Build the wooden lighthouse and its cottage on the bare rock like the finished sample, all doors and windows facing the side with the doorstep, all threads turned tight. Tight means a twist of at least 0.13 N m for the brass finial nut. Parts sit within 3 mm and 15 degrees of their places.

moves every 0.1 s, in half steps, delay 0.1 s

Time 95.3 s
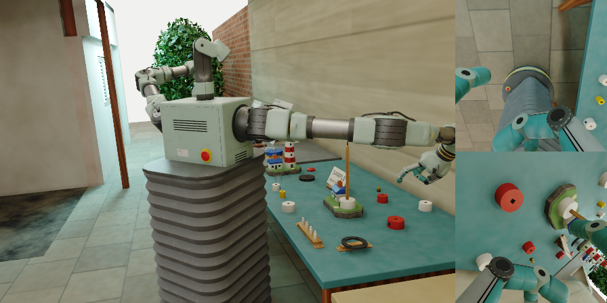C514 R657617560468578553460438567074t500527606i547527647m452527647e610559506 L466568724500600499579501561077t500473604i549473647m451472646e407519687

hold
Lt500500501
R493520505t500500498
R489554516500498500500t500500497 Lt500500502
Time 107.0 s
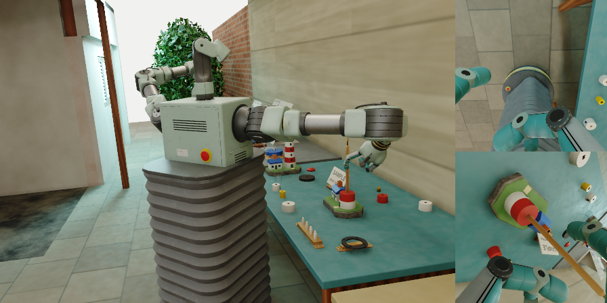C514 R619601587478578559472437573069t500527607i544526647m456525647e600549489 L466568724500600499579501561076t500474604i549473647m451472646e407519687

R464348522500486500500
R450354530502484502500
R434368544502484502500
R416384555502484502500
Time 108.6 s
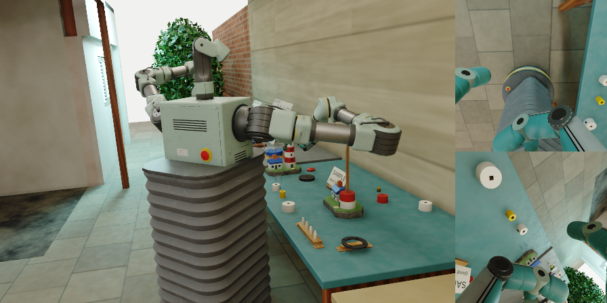C514 R566607623457577548449436557070t500527607i544526647m456525647e616572530 L466568724500600500579501561076t500474603i549473647m451472646e406519687

R480652511500488500500e486566512
R482652511500488500500 Lt500499502
R482652509500488500500
R485648508500488498500 Lt500500502
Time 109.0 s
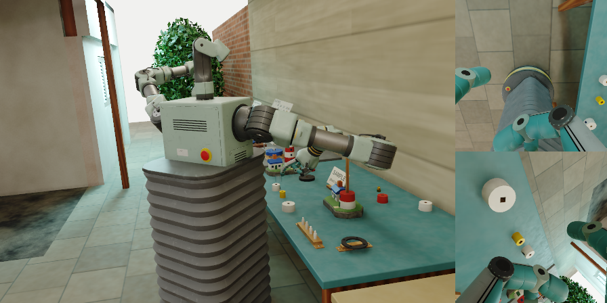C514 R563634626453577544445436553069t500527608i544526647m456525647e613584532 L466568724500600499579501561077t500473605i549473647m451472646e406519687

R489630504 Lt500500501
R491606503500496498500 Lt500500498
R496566499 Lt500500497
hold
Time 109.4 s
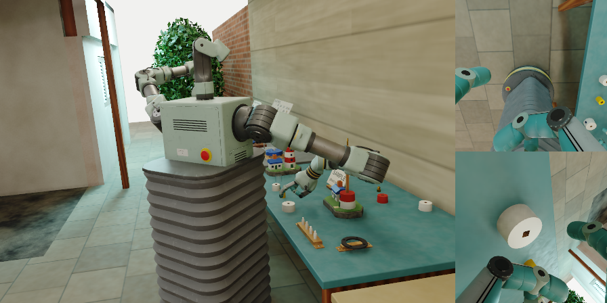C514 R561652626452577542443436551069t500527608i544526647m456525647e609594534 L466568724500600499579501561076t500474604i549473647m451472646e406519687

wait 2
Lt500500501
hold
Lt500500502
Lt500500502
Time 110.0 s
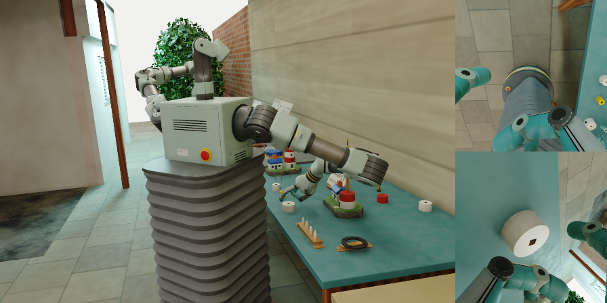C514 R561652626452577543443436551070t500527607i544526647m456525647e609594534 L466568724500600499579501561077t500473605i549473647m451472646e406519687

R500496498 Lt500500502
Lt500500502
Lt500500501
Lt500500498
R500498500
hold
R498510498
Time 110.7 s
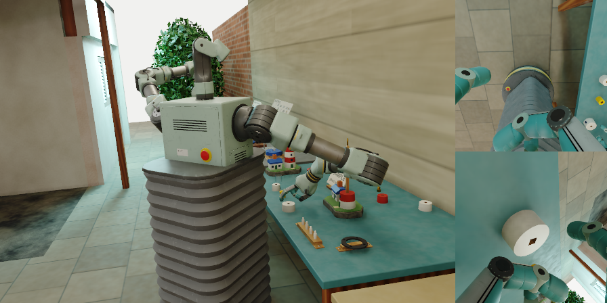C514 R562652626453577543443436551069t500527608i544526647m456525647e609594534 L466568724500600499579501561076t500473605i549473647m451472646e406519687

R499530496
R499546496
R498548498502500500500 Lt500500501
R498538498
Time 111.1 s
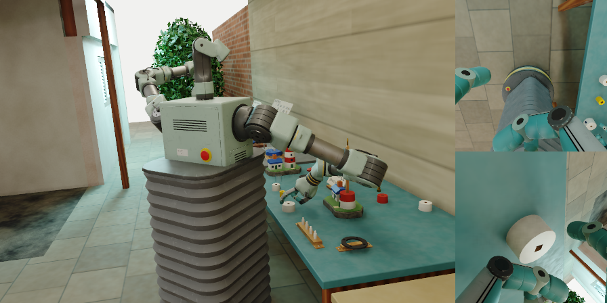C514 R562659626452577543443436551069t500527608i544526647m456525647e608597534 L466568724500600499579501561077t500473604i549473647m451472646e406519687

Lt500500502
R498506498 Lt500500502
R500498498500500500500 Lt500500501
R500498498 Lt500500498
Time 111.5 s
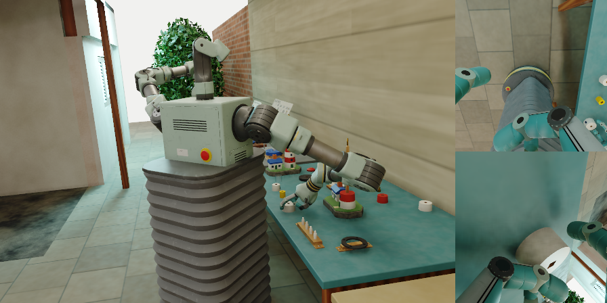C514 R561661626452577543443436551069t500527607i544526647m456525647e607599534 L466568724500600499579501561076t500474607i549472647m451472646e406519687

Lt500500497
hold
Ri485491500m515492500
Ri486492500m513493500
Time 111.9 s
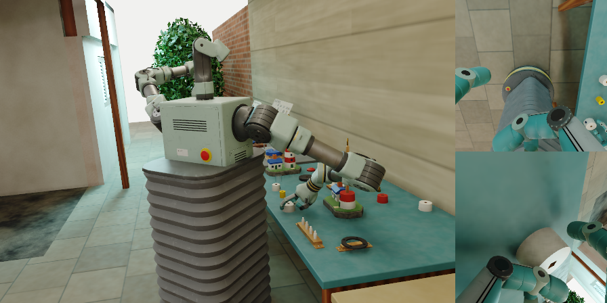C514 R562661626452577543443436551066t500527608i541524647m458524647e607599534 L466568724500600499579501561077t500473604i549473647m451472646e406519687

Ri487492500m513493500
Ri487492499m512493500 Lt500500501
Ri487493499m512493500
Ri486493498m514494499 Lt500500502
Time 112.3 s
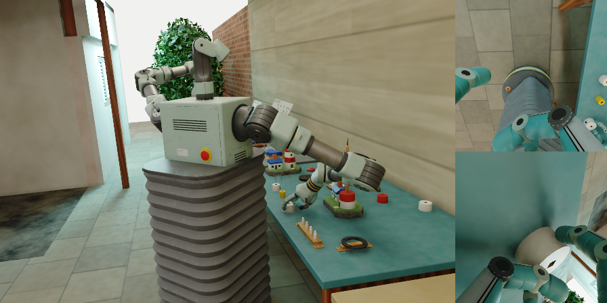C514 R562661626452576543443435551052t500527607i533517649m467517649e607599534 L465568724500600499579501561077t500473605i549472647m451472646e406519687

Rm515495498 Lt500500502
Lt500500502
hold
Lt500500498
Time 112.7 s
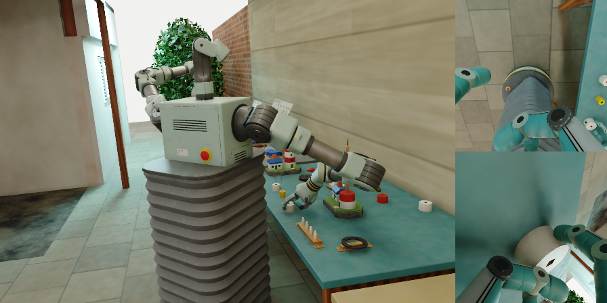C514 R562661626452576543443435551051t500527608i533517649m467517649e607598534 L465568724500600499579501561077t500473606i549473647m451472646e407519687

Lt500500497
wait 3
R498474498e511484506 Lt500500501
R498442498
R502398498500498500500 Lt500500501
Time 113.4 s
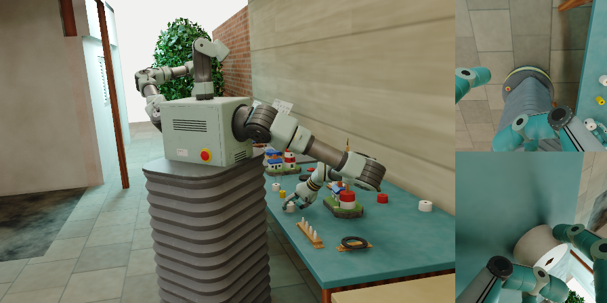C514 R562655626452577543443436551050t500527608i533514649m468515649e608596534 L466568724500600499579501561077t500473605i549472647m451472646e407519687

R507370497500496500500 Lt500500501
R513354494500492500500 Lt500500502
R517350493500488500500 Lt500500502
R524350492500486500500
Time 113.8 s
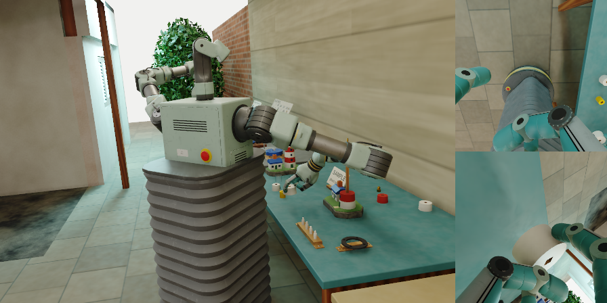C514 R564631625451577541440436548050t500527608i533514649m468515649e613585534 L465568724500600499579501561077t500473607i549473647m451472646e407519687

R526352492500484502500 Lt500500498
R526352490500484502500 Lt500501497
R528352490500484502500
R530352491500484500500e517428519
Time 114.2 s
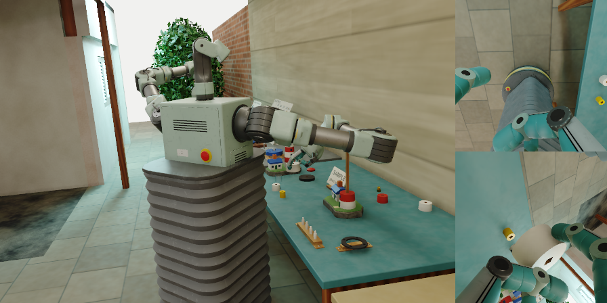C514 R569605624447577536436436543050t500527608i533514649m468515649e617574535 L466568724500600499579501561076t500474604i549473647m451472646e407519687

R532354491500484500500e514432525
R538358488500482500500
R549362486500482500500
R568374481500482500500 Lt500499501
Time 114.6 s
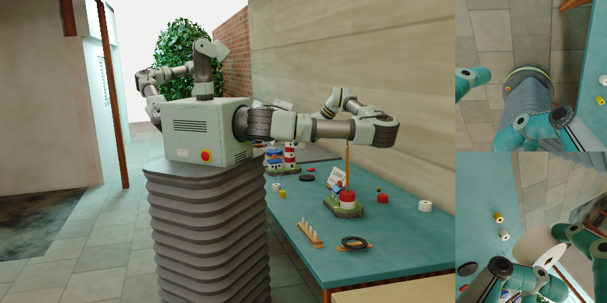C514 R576584622444577531433436537050t500527607i533514649m468515649e619562538 L466568724500600500579501561076t500474604i549473647m451472646e407519687

R587392474500482500500 Lt500499502
R611428468500482502500
R628464463500482502500
R638492462500484500500 Lt500500498
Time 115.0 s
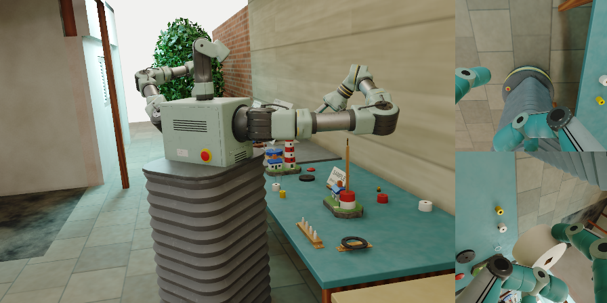C514 R596569617440576524429435528050t500527608i533514649m468515649e619553539 L465568724500600499579501561077t500473606i549473647m451472646e406519687

R636508462500486498500 Lt500501497
R619516465500488498500
R596522471500490498500
R564538480498492498500
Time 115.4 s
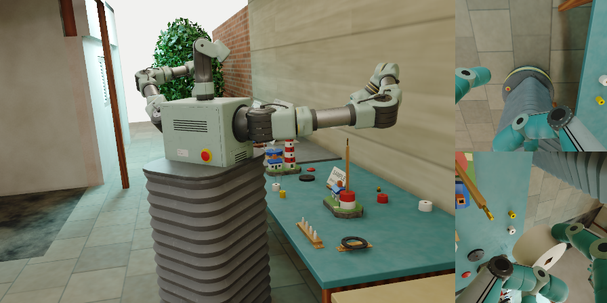C514 R617571612438576520428435522050t500527607i533514649m468515649e619548541 L466568724500600500579501561076t500474603i549473647m451472646e406519686

R536552488 Lt500500501
R515544494498498498500
hold
R498506498 Lt500499501
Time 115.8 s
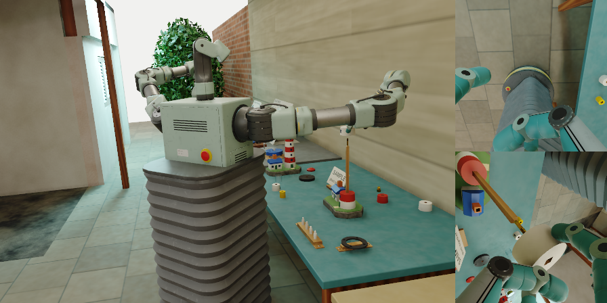C514 R620578611438576519427435522049t500527608i533514649m468515649e619549542 L466568724500600499579501561076t500474604i549473647m451472646e406519686

Lt500499502
R496498497
hold
Lt500501498
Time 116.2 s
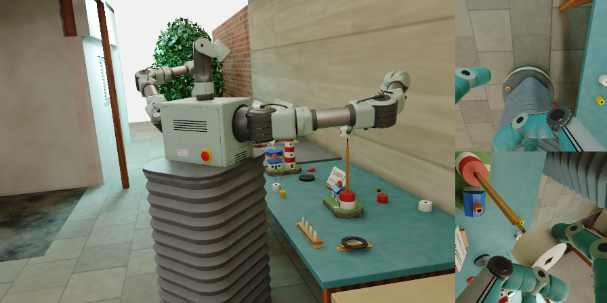C514 R620578611438576519427436522050t500527607i533514649m468515649e619549542 L466568724500600500579501561077t500473606i549472647m451472646e406519686

R496498499
hold
hold
hold
R496512497500500502500
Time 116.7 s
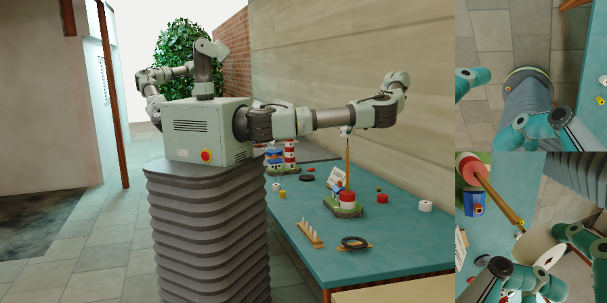C514 R620578611438576519427436522050t500527607i533514649m468515649e619549542 L466568724500600499579501561076t500474604i549472647m451472646e406519686

R494526497501500504500 Lt500500501
R496538497
R498542500 Lt500499501
R498544498 Lt500499502
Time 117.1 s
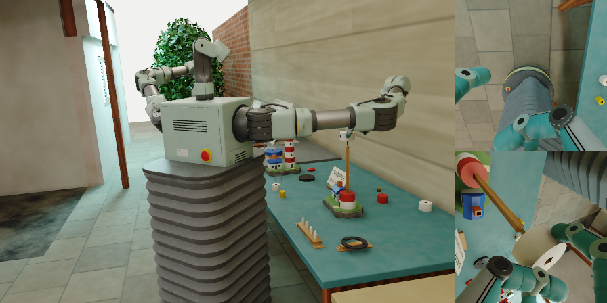C514 R620585611437575519428434522050t500527608i533514649m468515649e619553541 L466568724500600499579501561076t500474605i549472647m451472646e406519686

R496546497
R496550497
R496560497 Lt500501498
R498584500 Lt500501497
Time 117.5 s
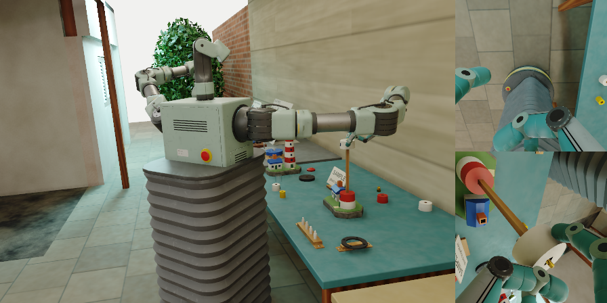C514 R619593611437575519428434522050t500527607i533514649m467515649e619557540 L466568724500600499579501561077t500473606i549472647m451472646e406519686

R498610500
R498630500
R496638497
R496638497
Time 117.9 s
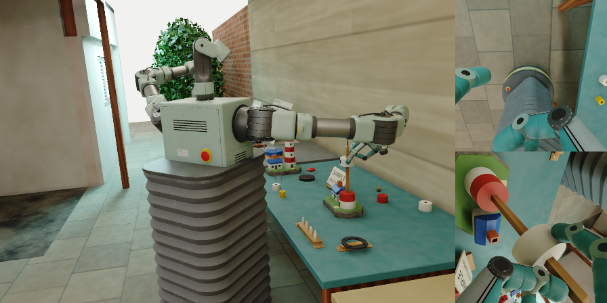C514 R620618611436575519428434522049t500527608i533513649m468515649e618566540 L466568724500600500579501561076t500474603i549472647m451472646e406519686

R496630497
R496608499 Lt500500501
R498582498
R498546500 Lt500499502
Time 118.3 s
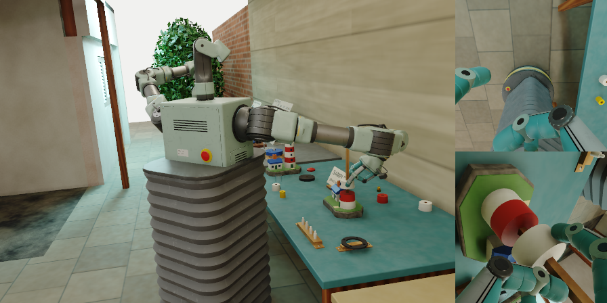C514 R619635611436575519428434521049t500527608i533513649m467514649e617575543 L466568724500600499579501561076t500474604i549473647m451472646e406519686

R498520498 Lt500499502
Lt500499502
Lt500500501
Lt500501498
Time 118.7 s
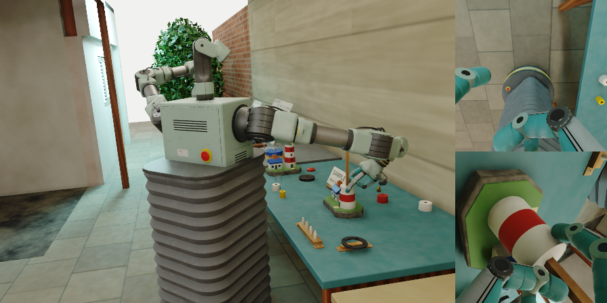C514 R619638611437575519428434521049t500527608i533514649m467515649e616577543 L466568724500600500579501561077t500473606i549472647m451472646e406519686

Ri510506500m490506500 Lt500501497
R496498499i515509500m485509500
Ri517509500m483509500
Ri511507498m489507498
Ri500503498m500502498
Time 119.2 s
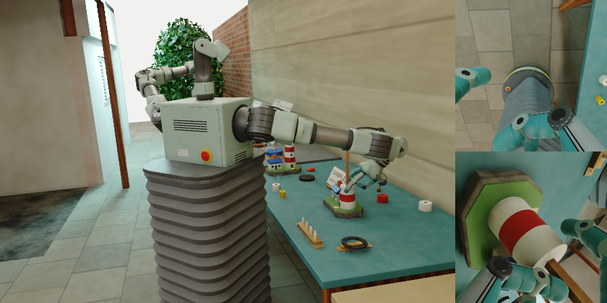C514 R619638611437575519428434522071t500527608i547522649m453523650e616577543 L466568724500600499579501561076t500474603i549473647m451472646e406519686

R498496498i495501498m505501498 Lt500500501
Ri494500499
Rt500500498i496500500m503500499 Lt500500502
Rt500500497
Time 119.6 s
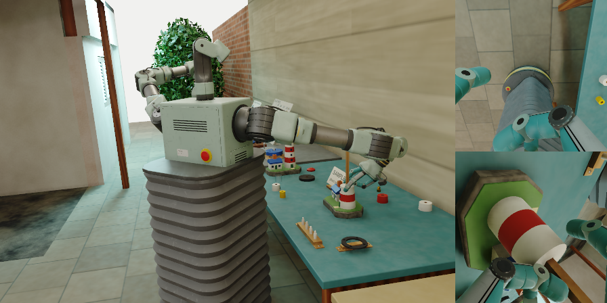C514 R619638611437575519428434522067t500527606i543524647m457524647e616577543 L466568724500600499579501561076t500474605i549473647m451472646e406519686

Lt500499502
hold
Rt500500501i500501500 Lt500500498
hold
Rt500500502
R503494496
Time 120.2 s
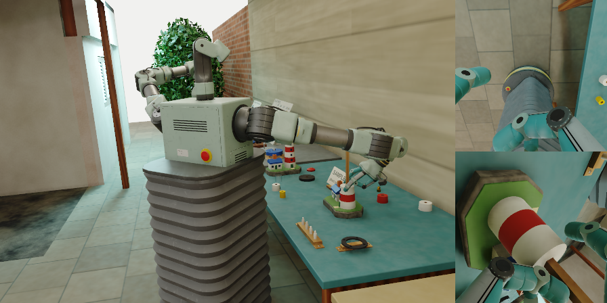C514 R619638611437575519428434522067t500527606i542524647m457524647e616577543 L466568724500600499579501561076t500474604i549473647m451472646e406519686

R530476489t500500502
R562454478
R584440469
R589438466498498500500 Lt500500501
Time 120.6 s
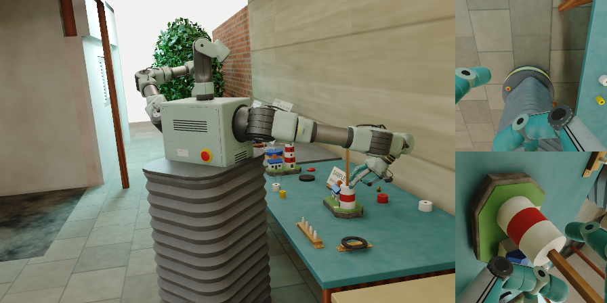C514 R628632608437575519428434522067t500527608i542524647m457524647e617573547 L466568724500600500579501561076t500474604i549472647m451472646e406519686

R582440457498494500500
R564446434500486500500 Lt500500502
R542454406500476498500 Lt500500502
R518468381500466498500
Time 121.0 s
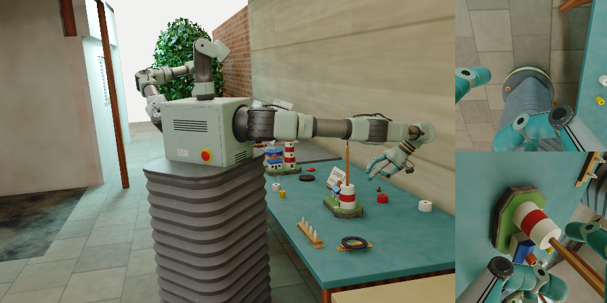C514 R641623597436575514427434517067t500527608i542525647m457524647e618565555 L466568724500600499579501561076t500474606i549473647m451472646e406519686

R502478368500458498500 Lt500500498
R493486361500456500500 Lt500500497
R491490361500456500500
R491492361498456500500
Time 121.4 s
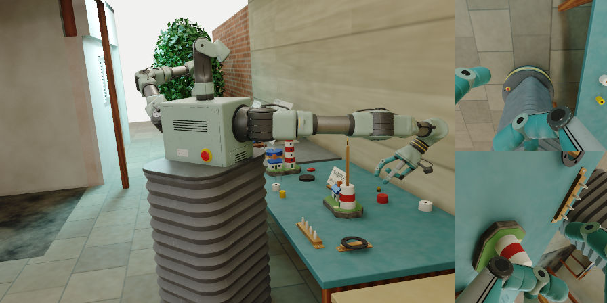C514 R642620574435576498424435498067t500527608i542525647m457524647e619560543 L466568724500600500579501561076t500474604i549473647m451472646e406519686

R490494363498456500500
R492496363498456500500 Lt500500501
R492496363500456500500
R493496361500456500500 Lt500500501
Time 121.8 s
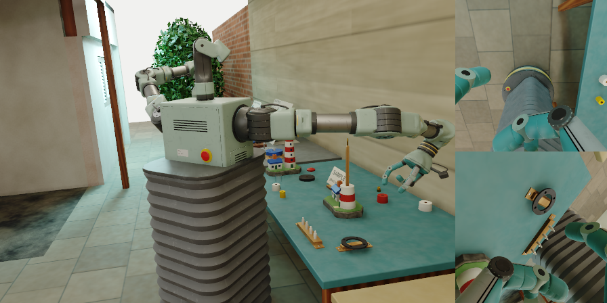C514 R642620546438576479428435476067t500527608i542525647m457524647e618556529 L466568724500600499579501561076t500474604i549473647m451472646e406519687

R492496365500456500500 Lt500500502
R491496373500458500500
R493498393500466498500 Lt500500502
R495498432500478500500
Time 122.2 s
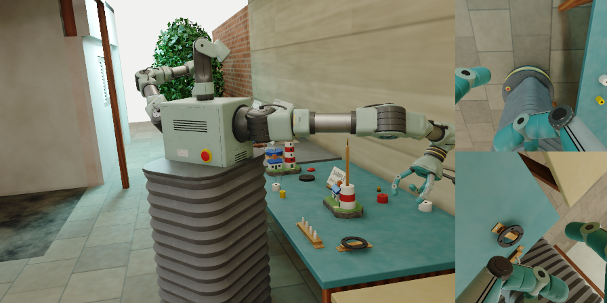C514 R641620524445576466435435459067t500527608i542525647m457524647e614554515 L466568724500600500579501561076t500474607i549473647m451472646e407519687

Lt500500498
Lt500500497
hold
hold
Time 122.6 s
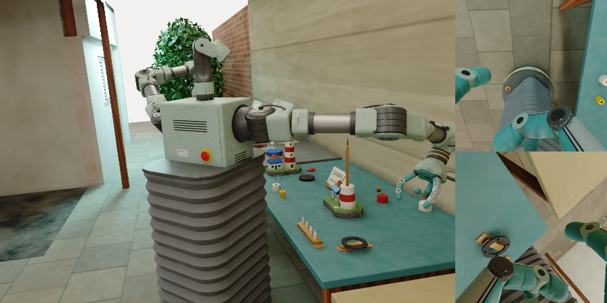C514 R641620523446576464437435458067t500527608i542525647m457524647e613554513 L466568724500600499579501561076t500474604i549473647m451472646e407519687

hold
hold
R494496497 Lt500500501
hold
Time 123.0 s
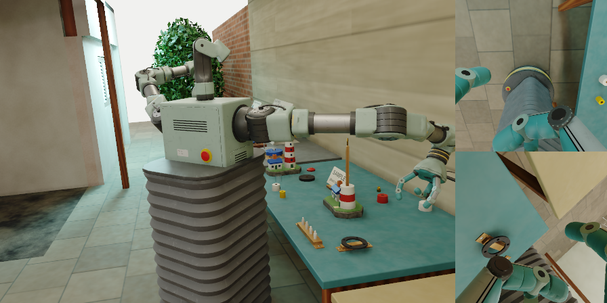C514 R641620522446576464437435458067t500527608i542525647m457524647e613554513 L466568724500600500579501561076t500474604i549472647m451472646e407519687

R496494499 Lt500500502
Lt500500502
Lt500500502
hold
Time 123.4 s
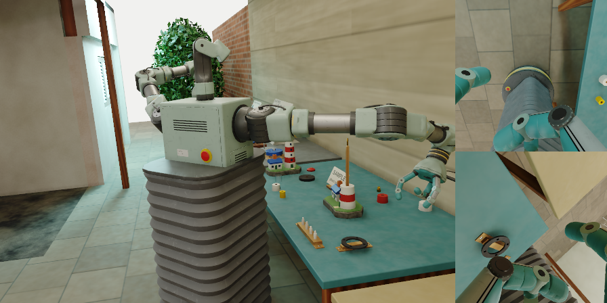C514 R641620522446576464437435458067t500527608i542525647m457524647e613553512 L466568724500600500579501561076t500474607i549473647m451472646e407519687

Lt500500498
Lt500500497 B503502506
B511507519
B521514536
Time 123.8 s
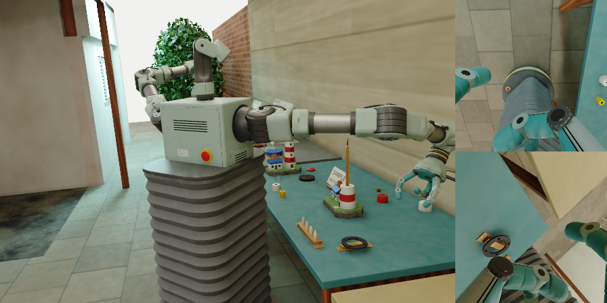C514 R643620530447576463438435455067t500527608i542525647m457524647e614553518 L461567725500600500577500564076t500474604i549473647m451472646e404519687

B530520551
B536524562
Lt500500501 B539527568
B539527570
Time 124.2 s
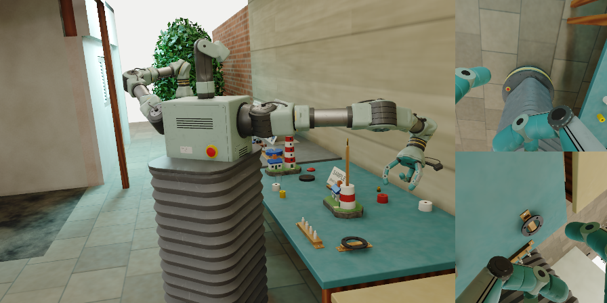C514 R647620575454576454446435447067t500527608i542525647m457524647e621553559 L436568739500600499566501576076t500474604i549473647m451472646e385519690

R495496490501500498500 Lt500500502 B537525566
Lt500500502 B532522557
Lt500500502 B524517543
B515510527
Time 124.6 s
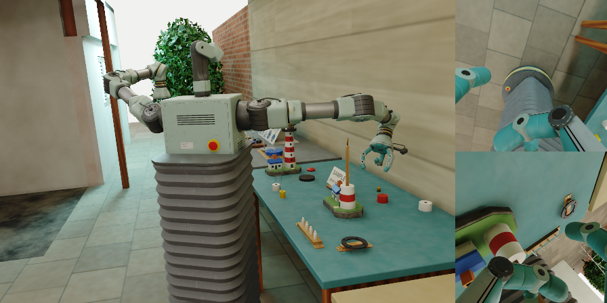C514 R643619619463576447455435438067t500527608i542525647m457524647e621553598 L408568746500600499552501585076t500474607i549473647m451472646e365519689

Lt500500498 B507503513
Lt500500497 B509499512
R504502493 B518496524
B529494540
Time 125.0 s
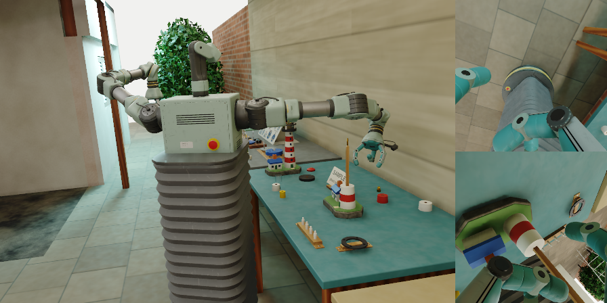C514 R643619634466577446460436435067t500527608i542525647m457524647e622554611 L400566744500600500546500589077t500473604i549472647m451472646e362519688

B538493553
B545492562
Lt500500501 B549492567
B549492567
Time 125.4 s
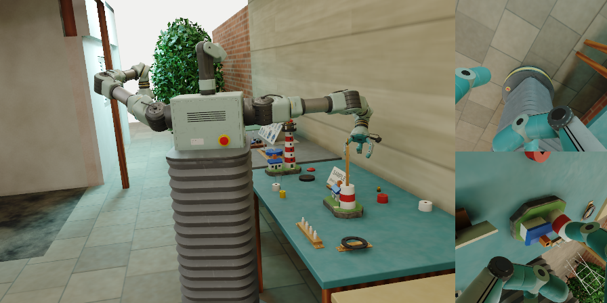C514 R642620686477576439472435429067t500527608i542525647m457524647e625553655 L383568750500600499529501596077t500473604i549472647m451472646e357519685

Lt500500502 B545492562
Lt500500502 B538493553
Lt500500502 B529495542
B519497527
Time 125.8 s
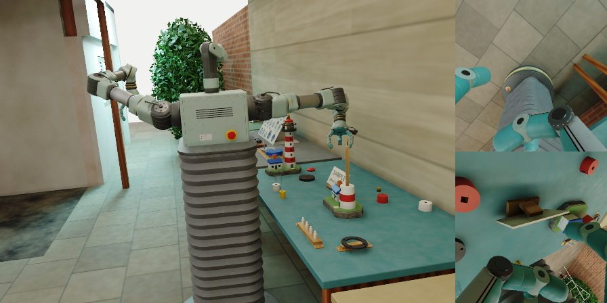C514 R635620723486576437483435426067t500527608i542525647m457524647e622553692 L369568748500600499515501599076t500473607i549472647m451472646e352519680

Lt500500498
Lt500500497
hold
hold
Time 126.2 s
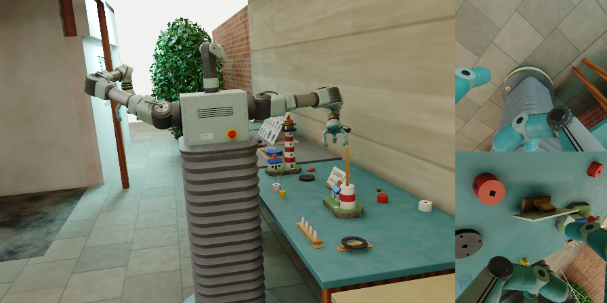C514 R634620724486576437484435425067t500527608i542525647m457524647e622554697 L368567747500600500514500599077t500473604i549472647m451472646e351519679

hold
hold
Lt500500501
hold
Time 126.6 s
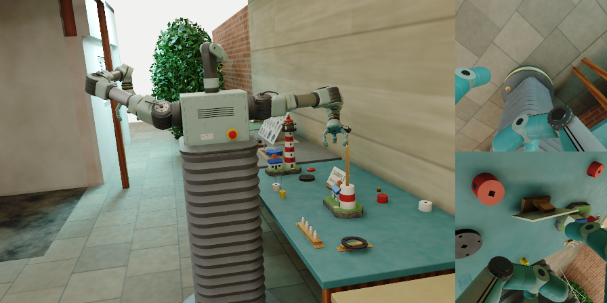C514 R634620725486576437484435426067t500527608i542525647m457524647e621553698 L368568748500600499514501599077t500473604i549472647m451472646e352519680

Lt500500502
Lt500500502
Lt500500502
hold
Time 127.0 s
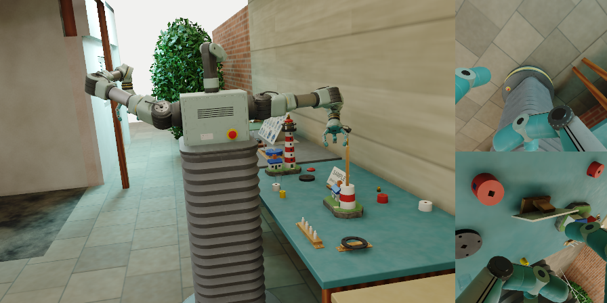C514 R634620724486576437483435426067t500527608i542525647m457524647e621553697 L369568748500600500514500599077t500473607i549472647m451472646e352519680

Lt500500498
R497514500500494500500 Lt500501497
R496538498500486500500
R496568498500478500500
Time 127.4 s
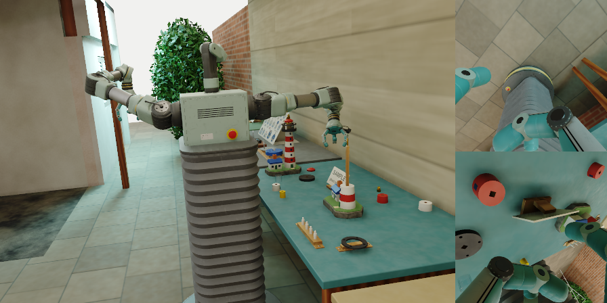C514 R634624725489576436487435425067t500527608i542525647m457524647e621554698 L368568748500600499514501599076t500474604i549472647m451472646e352519680

R496588501502472499500
R494602502503468500500
R494606502503470500500 Lt500499501
R494598502503476500500
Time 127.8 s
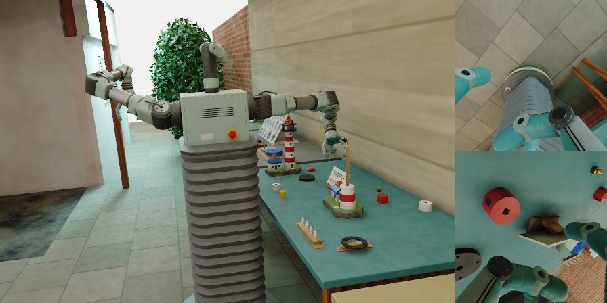C514 R634642725501576435501435424067t500527608i542525647m457524647e618560703 L368568748500600499514501599076t500474604i549472647m451472646e352519680

R497584500 Lt500499502
R498558497 Lt500500502
R498530497502498499500 Lt500500501
Lt500501498
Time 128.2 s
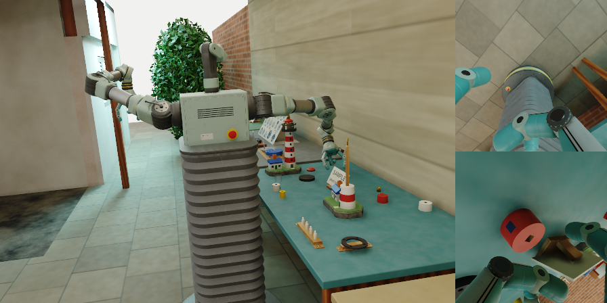C514 R634652725504576435504435424067t500527608i542525647m457524647e616566707 L369568748500600499514501599076t500473606i549472647m451472646e352519680

Lt500501497
hold
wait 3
R500496500
Lt500499501
